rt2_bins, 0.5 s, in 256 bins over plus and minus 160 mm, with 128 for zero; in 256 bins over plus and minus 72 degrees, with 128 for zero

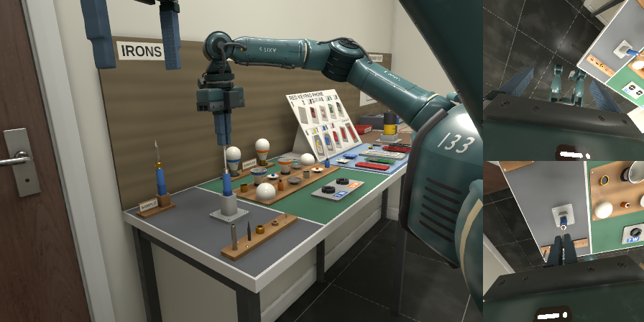R 537 -170 198, 0 0 -100, -33 -94 0, 6. L 471 156 364, 0 0 -100, 0 -100 0, 110. Base. Camera 205 471 331, 40 -88 -25, -92 -40 -6

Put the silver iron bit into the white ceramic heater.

0 128 128 121 128 128 128 255 128 128 128 128 128 128 0 128 128 128
